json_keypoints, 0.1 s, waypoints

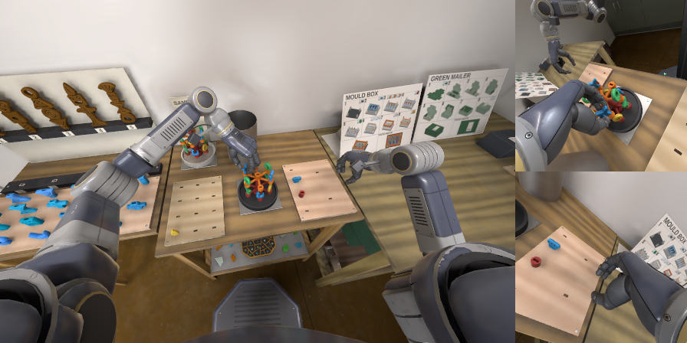R 454 -329 113, 0 0 -100, 99 13 0, 33, tips 15 23 124, 24 71 125, 7 71 125, -10 40 66, -21 39 60. L 483 19 145, -2 -2 -100, 40 92 -2, 19, tips 15 -30 124, 23 -64 125, 6 -64 125, -10 -42 60, -22 -40 55. Base. Head -3 52. Camera 109 -5 594, 62 -3 -79, -5 -100 0
{"right": {"points": [454.1, -328.6, 232.9, 427.6, -332.0, 112.9, 480.2, -325.3, 112.8], "thumb": [14.7, 22.8, 124.0], "index": [23.9, 70.8, 125.0], "middle": [6.5, 71.0, 125.1], "ring": [-9.7, 40.1, 66.2], "little": [-21.1, 38.8, 59.9]}, "left": {"points": [484.8, 21.5, 264.7, 490.7, 37.1, 144.3, 475.2, 1.5, 145.2], "thumb": [15.1, -30.1, 123.9], "index": [23.1, -64.2, 125.2], "middle": [6.0, -63.6, 125.0], "ring": [-9.9, -41.6, 60.2], "little": [-21.6, -39.6, 54.5]}, "base": [0.0, 0.0, 0.000], "head": [-0.052, 0.901]}

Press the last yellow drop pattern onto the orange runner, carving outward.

{"right": {"points": [454.3, -328.2, 232.6, 427.8, -331.6, 112.7, 480.2, -325.0, 112.5], "thumb": [14.8, 22.6, 124.1], "index": [23.9, 70.9, 125.0], "middle": [6.8, 70.8, 125.0], "ring": [-9.7, 40.1, 65.9], "little": [-20.9, 38.8, 59.9]}, "left": {"points": [485.2, 21.8, 266.1, 491.1, 37.6, 145.7, 475.4, 1.6, 146.6], "thumb": [15.2, -29.5, 123.9], "index": [23.3, -63.8, 125.3], "middle": [6.4, -64.0, 125.4], "ring": [-9.9, -40.6, 65.2], "little": [-20.8, -38.8, 58.8]}, "base": [-0.1, 0.5, 0.001]}
